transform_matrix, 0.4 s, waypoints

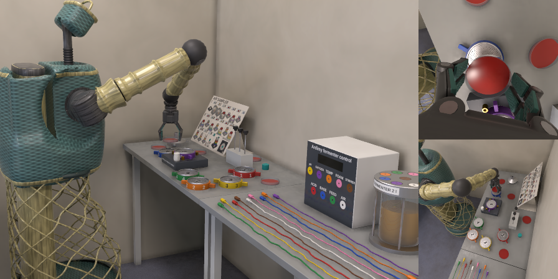R 610 118 103, 0 1 -100, 87 -50 -1, 87. Base. Camera -618 -2487 780, 48 85 -23, 87 -49 2
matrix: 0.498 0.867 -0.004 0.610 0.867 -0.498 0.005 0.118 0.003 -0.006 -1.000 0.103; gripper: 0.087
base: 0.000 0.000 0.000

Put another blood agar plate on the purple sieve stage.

matrix: 0.490 0.872 -0.002 0.617 0.872 -0.490 -0.005 -0.018 -0.005 0.001 -1.000 0.116; gripper: 0.083
